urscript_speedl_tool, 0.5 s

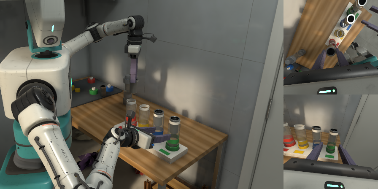R 95 567 959, 66 31 69, 72 0 -69, 68. L -23 423 1217, -1 100 0, -9 0 -100, 44. Camera 1547, 1 38 92, 100 -4 0

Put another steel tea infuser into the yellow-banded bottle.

speedl(in_tool([0.000, 0.000, 0.000, 0.00, 0.00, 0.00]), a=5) # right
rq_move(120) # right
speedl(in_tool([0.107, 0.124, 0.026, 0.00, 0.00, 0.00]), a=5) # left
rq_move(192) # left
